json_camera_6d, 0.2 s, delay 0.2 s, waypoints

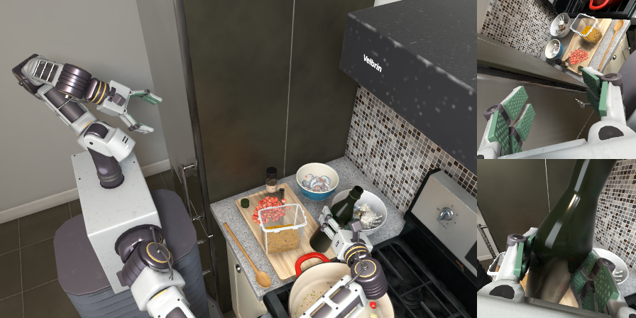R 278 167 1144, -13 -49 86, 96 17 24, 60. L -259 -130 1190, 76 32 57, -20 94 -27, 82. Camera 1192, -3 -73 -68
{"right": {"position": [0.278, 0.167, 1.144], "rotation": [0.264, -0.853, -0.449, 0.956, 0.171, 0.238], "gripper": 0.060}, "left": {"position": [-0.259, -0.130, 1.190], "rotation": [0.623, -0.084, -0.778, -0.203, 0.943, -0.265], "gripper": 0.082}}

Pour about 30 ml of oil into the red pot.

{"right": {"position": [0.280, 0.156, 1.225], "rotation": [0.002, -0.881, -0.474, 0.983, -0.086, 0.163], "gripper": 0.051}, "left": {"position": [-0.260, -0.129, 1.189], "rotation": [0.621, -0.091, -0.779, -0.198, 0.943, -0.268], "gripper": 0.082}}
